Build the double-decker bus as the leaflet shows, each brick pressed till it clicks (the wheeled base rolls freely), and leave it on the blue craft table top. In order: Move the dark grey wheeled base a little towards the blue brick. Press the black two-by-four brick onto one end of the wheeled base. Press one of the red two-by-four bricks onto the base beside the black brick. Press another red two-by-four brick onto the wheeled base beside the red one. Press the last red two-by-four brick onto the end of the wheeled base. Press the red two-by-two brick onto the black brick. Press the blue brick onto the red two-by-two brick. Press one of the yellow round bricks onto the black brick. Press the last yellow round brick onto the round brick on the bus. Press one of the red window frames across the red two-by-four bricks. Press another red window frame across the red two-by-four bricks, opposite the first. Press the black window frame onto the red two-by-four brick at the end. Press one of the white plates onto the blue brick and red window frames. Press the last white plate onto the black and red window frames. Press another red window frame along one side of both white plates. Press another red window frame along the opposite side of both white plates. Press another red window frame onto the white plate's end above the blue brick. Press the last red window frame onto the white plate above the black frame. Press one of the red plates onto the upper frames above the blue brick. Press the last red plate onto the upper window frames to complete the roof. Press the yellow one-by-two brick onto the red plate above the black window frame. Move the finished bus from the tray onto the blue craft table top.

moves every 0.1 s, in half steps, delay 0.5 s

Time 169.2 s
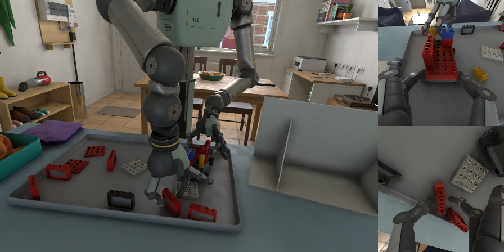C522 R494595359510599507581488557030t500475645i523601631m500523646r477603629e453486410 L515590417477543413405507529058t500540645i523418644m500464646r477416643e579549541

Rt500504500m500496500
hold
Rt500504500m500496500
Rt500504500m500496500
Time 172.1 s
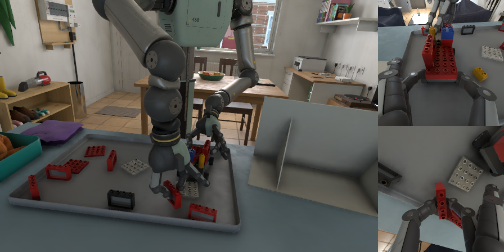C522 R495585362511599506586488550000t500491644i523590640m500505646r477585643e447481410 L515590417477543413405507529058t500540645i523418644m500464646r477416643e579549541

R524450596502532501500e468486510
R524464601502532501500e478488507
R525476603500532500500
R522512595500532500500
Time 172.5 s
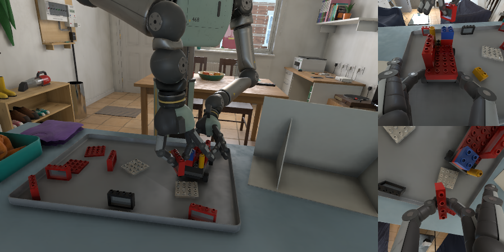C522 R498571374512599503594488531000t500491644i523590640m500505646r477584643e433474412 L515590417477543413405507529058t500540645i523418644m500464646r477416643e579549541

R521544584502534501500
R516562560502534501500
R509562534502530501500
R504550518501526498500
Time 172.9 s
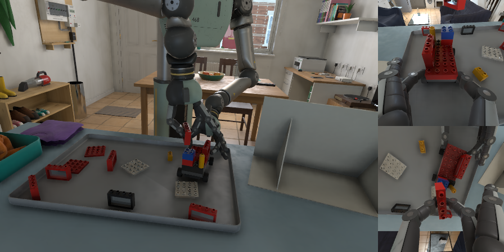C522 R503562397512599500599488505000t500491644i523590640m500505646r477584643e426472414 L516590417477543413405507529058t500540645i523418644m500464646r477416643e579549541

R502534510500518500500
R502514505500510500500
R503504504
R501500503
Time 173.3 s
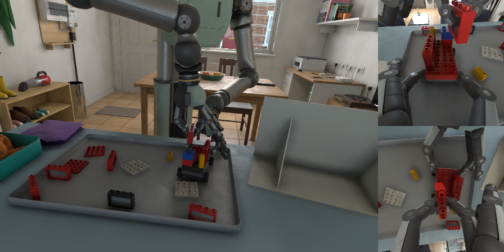C522 R506574408511599498598489483000t500491644i523590640m500505646r477584643e429479414 L516590417477543413405507529058t500540645i523418644m500464646r477416643e579549541

hold
hold
R501506498497500496500
R502514496497500494500
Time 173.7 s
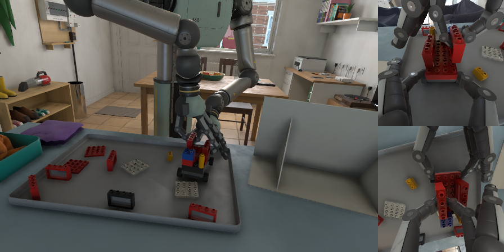C522 R506579409511599498596489474000t500491644i523590640m500505646r477584643e430481414 L515590417477543413405507529058t500540645i523418644m500464646r477416643e579549541

R498516499
R499512502499500497500
R501506503
R502502501
R503500504
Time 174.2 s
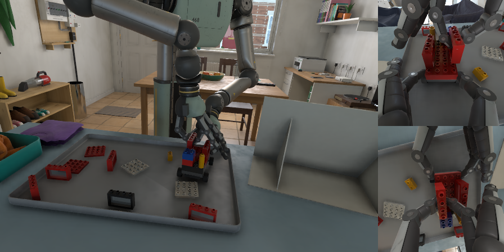C522 R506580409512599497596487474000t500491644i523590640m500505646r477584643e428482415 L516590417477543413405507529058t500540645i523418644m500464646r477416643e579549541

R502500505
R498500504
R496500503
R498500499
